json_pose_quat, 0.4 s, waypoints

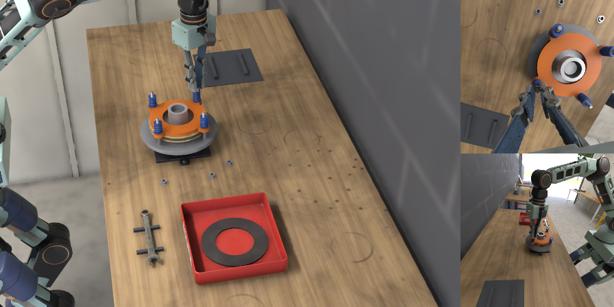R 584 57 146, 0 1 -100, -83 -56 0, 13. Base. Camera 363 -1563 1231, 14 76 -63, 98 -19 -1
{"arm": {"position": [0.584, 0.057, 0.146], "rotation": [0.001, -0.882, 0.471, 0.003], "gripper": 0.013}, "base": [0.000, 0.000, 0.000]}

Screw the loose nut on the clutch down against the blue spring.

{"arm": {"position": [0.584, 0.056, 0.144], "rotation": [0.001, -0.566, 0.825, 0.002], "gripper": 0.008}}
